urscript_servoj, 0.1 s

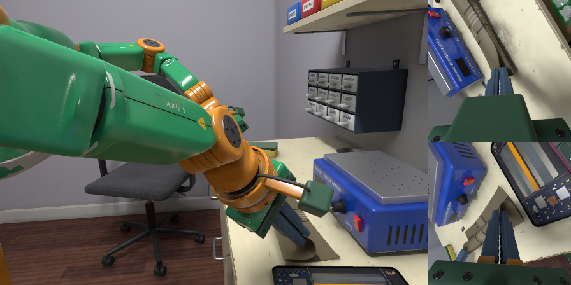R joints 89 46 -113 101 60 -30 -54, 480 -91 777, 52 41 -75, -59 -45 -66, 2. L joints 99 52 -126 106 56 -23 -48, 471 130 779, 55 -38 -74, -61 43 -67, 2. Torso joints 680. Camera 362 -443 1017, 2 96 -26, 100 -3 -6
servoj([1.5599, 0.8062, -1.9653, 1.7659, 1.0415, -0.5160, -0.9380]) # right
rq_move(249) # right
servoj([1.7265, 0.9114, -2.1943, 1.8493, 0.9761, -0.4084, -0.8301]) # left
rq_move(249) # left
set_torso([0.680])

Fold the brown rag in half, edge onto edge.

servoj([1.5576, 0.8012, -1.9569, 1.7783, 1.0185, -0.5383, -0.9088]) # right
rq_move(254) # right
servoj([1.7251, 0.9261, -2.1927, 1.8676, 0.9635, -0.4153, -0.8248]) # left
rq_move(255) # left
